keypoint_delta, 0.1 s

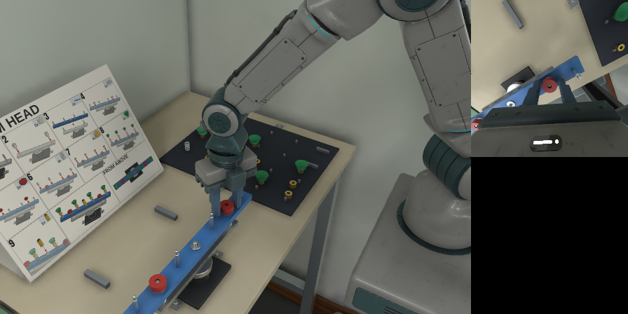R -6 629 668, 1 100 2, 85 -1 53, 38. Base. Camera 738, 1 60 80, 100 -2 0

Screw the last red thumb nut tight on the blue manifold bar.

R500500501522501479478500520 B500500500
